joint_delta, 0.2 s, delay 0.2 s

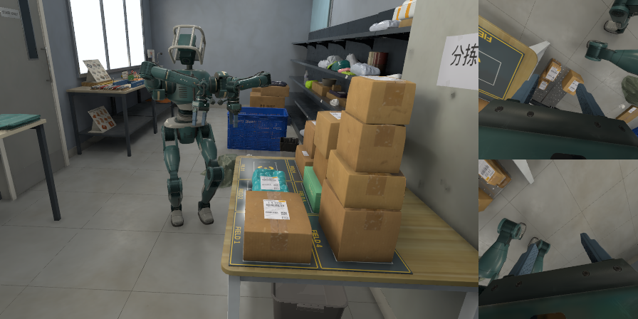R joints 113 13 -109 99 103 -82 37, 425 -28 900, 10 -16 -98, 70 -70 18, 84. L joints 104 41 -102 105 99 -86 -28, 447 171 892, 0 3 -100, -100 0 0, 74. Torso joints 292. Base. Camera 2132 -387 1307, -89 32 -34, 33 94 3

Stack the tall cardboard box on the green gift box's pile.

R499500500498500500498500 L499498500497500500499500 B400539499
